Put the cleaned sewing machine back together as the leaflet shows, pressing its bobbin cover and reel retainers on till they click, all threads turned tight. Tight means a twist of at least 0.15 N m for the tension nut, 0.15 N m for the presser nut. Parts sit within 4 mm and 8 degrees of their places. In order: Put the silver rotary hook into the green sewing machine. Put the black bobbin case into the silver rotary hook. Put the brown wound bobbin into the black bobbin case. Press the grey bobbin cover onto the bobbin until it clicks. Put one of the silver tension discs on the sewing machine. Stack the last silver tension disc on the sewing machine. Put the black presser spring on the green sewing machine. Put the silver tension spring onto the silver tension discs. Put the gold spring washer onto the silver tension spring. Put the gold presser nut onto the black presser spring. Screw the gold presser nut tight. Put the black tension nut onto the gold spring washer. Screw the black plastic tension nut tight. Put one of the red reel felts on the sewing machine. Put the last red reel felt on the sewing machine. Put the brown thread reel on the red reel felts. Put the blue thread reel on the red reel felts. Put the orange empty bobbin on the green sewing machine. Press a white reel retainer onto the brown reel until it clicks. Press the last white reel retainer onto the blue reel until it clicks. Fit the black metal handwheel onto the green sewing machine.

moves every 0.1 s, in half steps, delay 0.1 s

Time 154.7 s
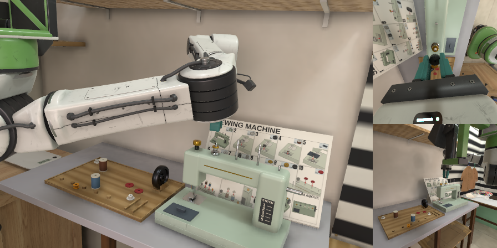C516 R526560461500600500471500404026e511519379

hold
hold
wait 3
R501522498
R501542498
R501548498
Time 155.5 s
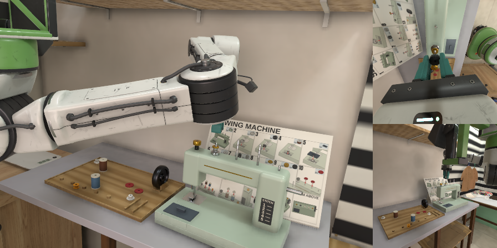C516 R527563461500600500470500404026e511519378

R500540500
R498532499e502514492
R500524500
R500512500
hold
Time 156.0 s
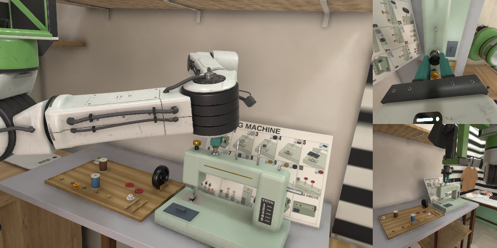C516 R527572461500600500470500404026e512525377

hold
R500502500500544500500
R500502500500588500500e498490499
R500502500500608500500
R500500500500610500500e496480498
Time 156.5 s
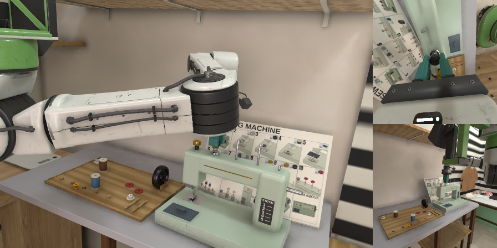C516 R527572461500600500436500424026e512524377

R500500500500610500500
R500500500500610500500e496478500
R500500500500610500500
R500500500500608500500e496480500
R500500500500608500500
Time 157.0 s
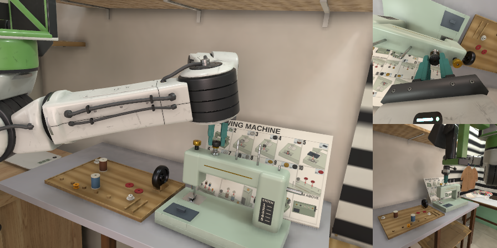C516 R527572461500600500401500513026e511519376

R500500500500610500500e495480497
R500500500500610500500
R500500500500610500500e493474501
R500500500500608500500
R500500500500608500500e492474502
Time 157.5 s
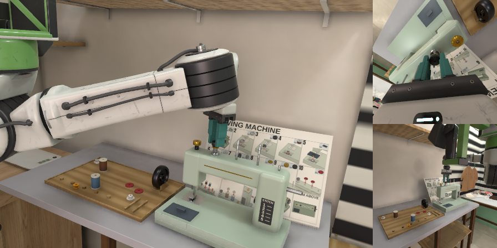C516 R527572461500600500457500590026e510514376

R500500500500610500500
R500500500500610500500e497490501
R500500500500608500500e501502498
R501500498500608500500
R501500498500610500500
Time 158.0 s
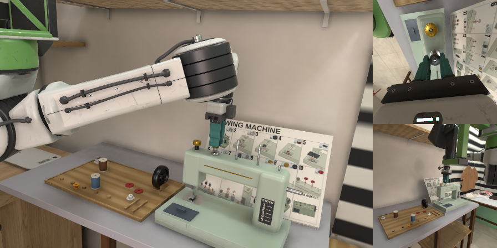C516 R527572461500600500552500585026e509510377

R501500498500602500500e491474504
R500500500500566500500
hold
hold
hold
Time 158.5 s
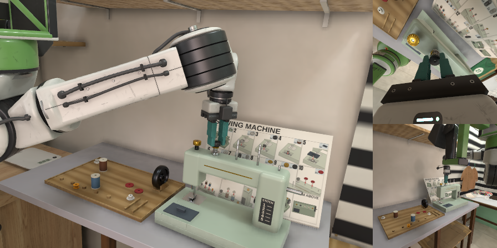C516 R527573461500600500591500542026e507506377

R501500498500500500510
hold
hold
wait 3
R499498502500476500500
R500498500500434500500
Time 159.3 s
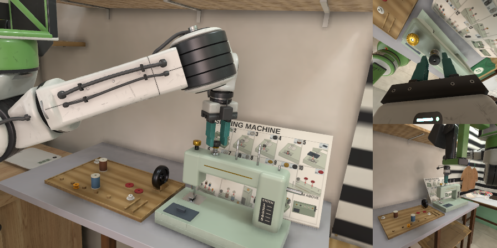C516 R527573461500600500591500542036e507506377

R500500500500402500500e508524498
R500500500500390500500
R497500501500390500500e509526500
R498500499500390500500
R500498500500390500500e505520498
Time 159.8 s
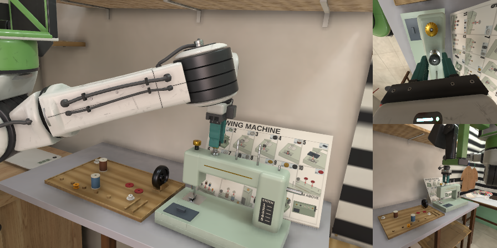C516 R527573461500600500532500595036e510512376

R500500500500390500500
R500498500501390498500e505520498
R500500500500390500500
R500500500498390499500e504518502
R500500500500390500500
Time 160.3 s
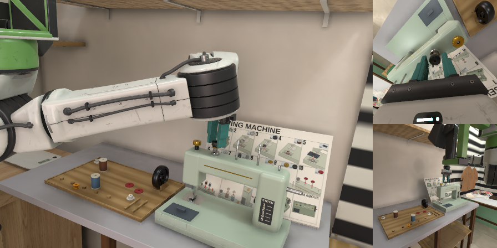C516 R527572461500600500437500578036e511518376

R498498499500390500500e504516502
R500500500500390500500
R500500500500390500500e503512504
R500500500500390500500
R498498499501390498500
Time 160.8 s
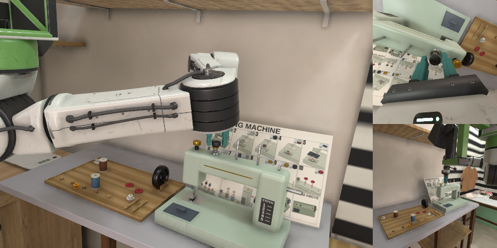C516 R527573461500600500401500489036e512523376

R498500499501390498500e503516499
R501500498498390499500
R500500500500390500500e502510505
R499500502500390500500
R500498500500390500500e501508503
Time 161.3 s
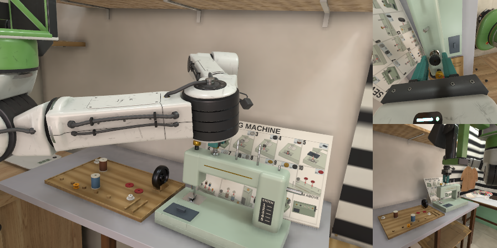C516 R527573461500600500456500410036e513527377

R500500500500390500500
R501500498500390500500e499490497
R498500499500390500500e497480496
R498498499500390500500
R500500500500390500500e501510498
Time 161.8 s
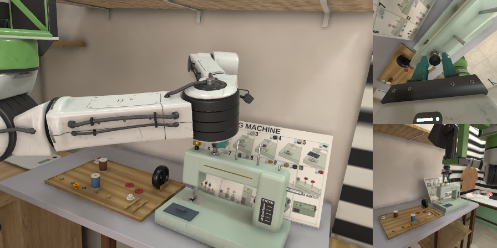C516 R527573461500600500553500415036e513527377

R500498500500390500500
R500498500500414500500
R500502500500458500500
hold
hold
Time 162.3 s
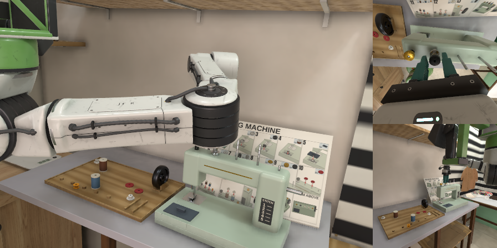C516 R527573461500600500597500477036e513530377

R500498500500500500480
hold
hold
hold
hold
hold
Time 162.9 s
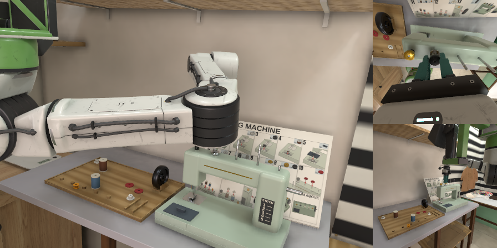C516 R527573461500600500598500478026e513530377

hold
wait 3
R500500500500544500500e498490495
R500500500500590500500
R500500500500608500500e497482496
R500500500500610500500
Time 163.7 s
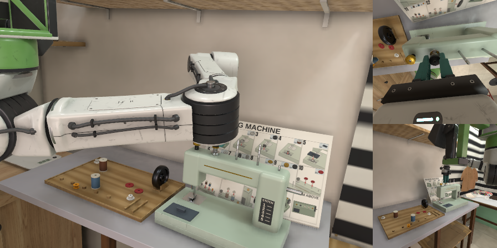C516 R527573461500600500586500449026e513528377

R500500500500610500500
R500498500500610500500e497484496
R500498500500610500500
R500498500500610500500e496478498
R500498500500610500500
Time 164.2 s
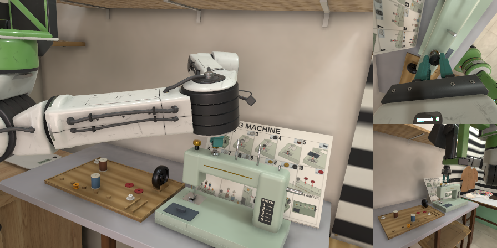C516 R527573461500600500503500400026e512524377

R500498500500610500500
R500498500500610500500e496482498
R500498500500610500500
R500498500500610500500e496478500
R500498500500610500500
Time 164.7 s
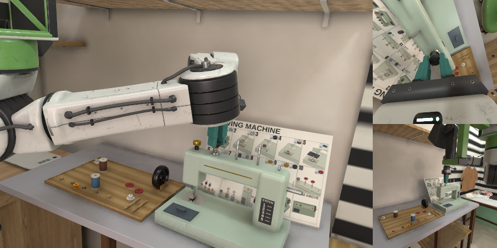C516 R527573461500600500417500444026e512520376

R500498500500610500500e495476502
R500498500500610500500
R500498500500610500500e493474501
R500498500500610500500
R500498500500610500500e491470504
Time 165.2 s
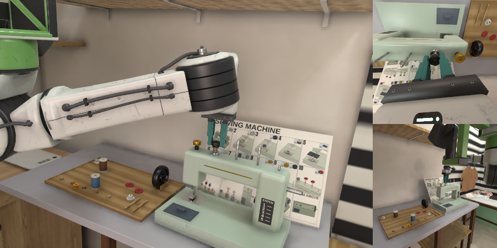C516 R527573461500600500408500539026e510514376

R500498500500610500500
R500498500500610500500e496490503
R500498500500610500500e500500500
R500498500500610500500
R500498500500610500500e500500500
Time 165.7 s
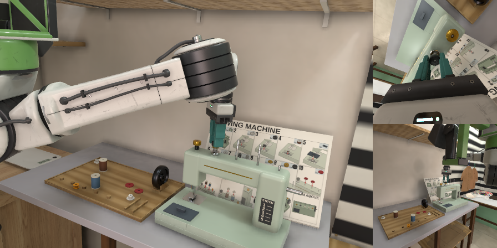C516 R527573461500600500484500599026e509510377

R500498500500610500500e501504498
R500498500500610500500
R501498498500610500500
R501498498500602500500e491474504
R501498498500566500500
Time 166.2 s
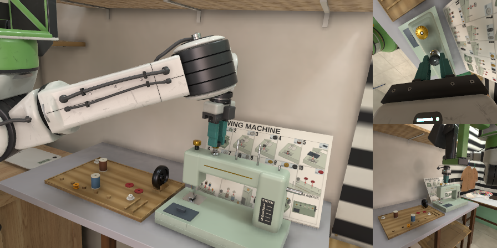C516 R527573461500600500575500567026e508509377

R500498500500526500500
hold
hold
R501498498500500500510
hold
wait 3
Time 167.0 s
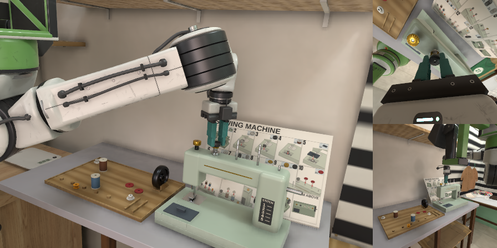C516 R527573461500600500591500542026e507506377

hold
R499498502500492500500
R500498500500454500500
R498500499500414500500e508522498
R498500499500394500500
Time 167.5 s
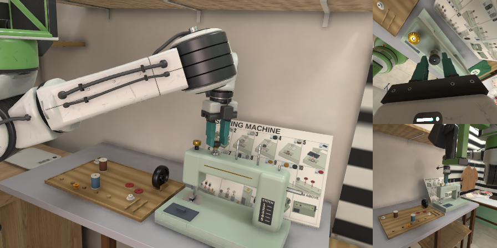C516 R527572461500600500584500554036e508507377

R500500500500392500500e508526498
R500500500500390500500
R500500500500390500500e507524499
R500500500500390500500
R500500500500390500500e506520501
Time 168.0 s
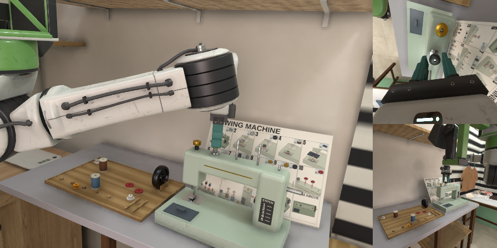C516 R527573461500600500502500600036e510514376

R498500499500390500500
R498498499500390500500
R500500500498390499500e504518502
R499500502498390499500
R500500500500390500500e503512504
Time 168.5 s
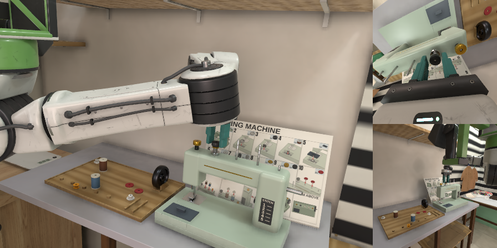C516 R527573461500600500417500555036e512520376

R500500500500390500500
R500498500500390500500
R498498499500390500500e503516499
R500500500500390500500
R500498500500390500500e501512498
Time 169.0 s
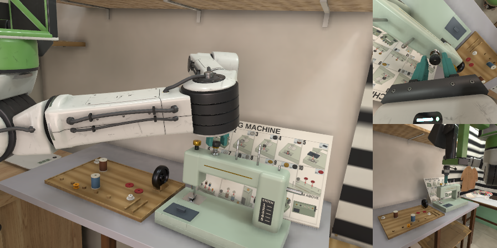C516 R527573461500600500409500459036e512525376

R500500500500390500500
R500500500500390500500e501512498
R500500500500390500500
R500498500501390498500
R498500499501390498500e501502503
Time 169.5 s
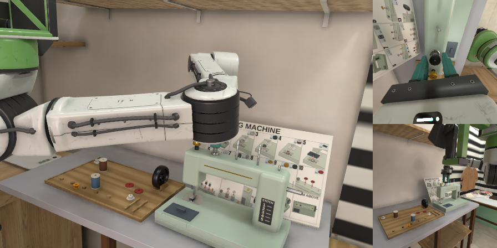C516 R527573461500600500486500401036e513528377

R498500499500390500500e497478496
R501498498500390500500e498482499
R501498498500390500500
R500500500500390500500e501508503
R499500502500398500500
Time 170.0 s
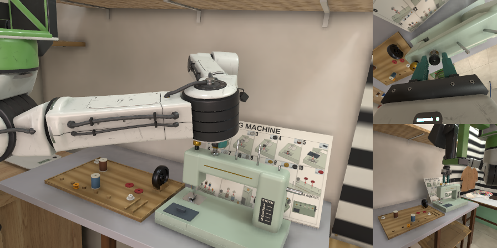C516 R527573461500600500576500435036e513528377

R500500500500436500500
R500500500500476500500
hold
R498498499500500500480
hold
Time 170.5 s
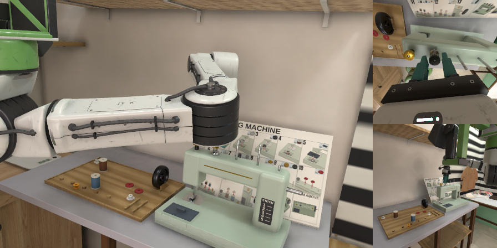C516 R527573461500600500598500478036e513529377

hold
R500500500
hold
hold
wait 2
R500500500500544500500
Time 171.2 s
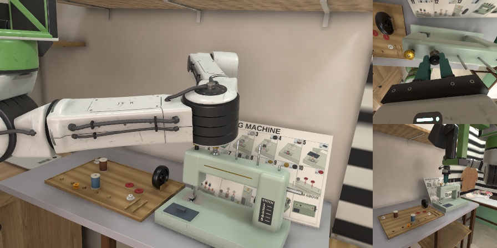C516 R527573461500600500598500478025e513529377

R500500500500590500500e498488495
R500500500500608500500
R500500500500610500500e498484499
R500500500500610500500
R500500500500610500500e497484496
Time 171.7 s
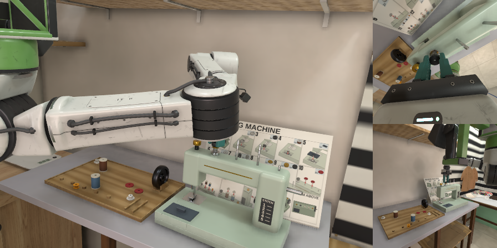C516 R527573461500600500551500414025e513527377

R500500500500610500500
R500500500500610500500e496480498
R500500500500610500500
R500500500500610500500
R500500500500610500500e496482498
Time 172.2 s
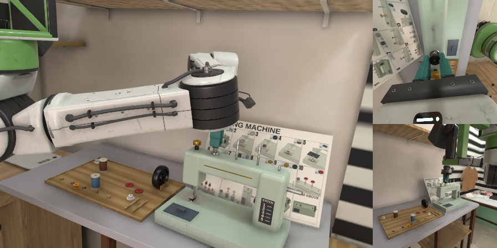C516 R527573461500600500455500411025e512522376

R500500500500610500500
R501500498500610500500e496478500
R501500498500610500500
R501500498500610500500e495476502
R500498500500610500500
